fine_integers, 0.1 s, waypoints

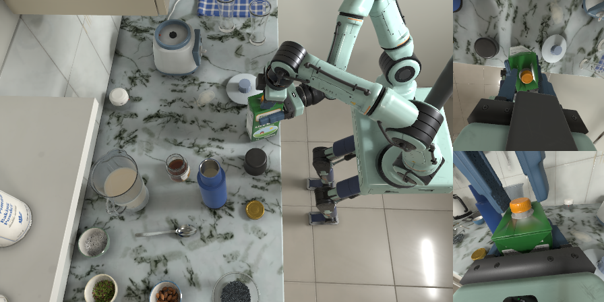R 407 40 160, 94 34 -9, 34 -94 0, 63. L 391 34 230, 15 -20 -97, 1 -98 21, 46. Camera 459 589 1092, 4 -41 -91, -100 -4 -2
40720,3987,16045,-21243,-3775,-19497,6344,39119,3434,23016,29244,398,2206,4593

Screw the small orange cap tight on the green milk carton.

40741,3981,16214,-21172,-3817,-19389,5364,39089,3404,22892,28249,10302,617,4593
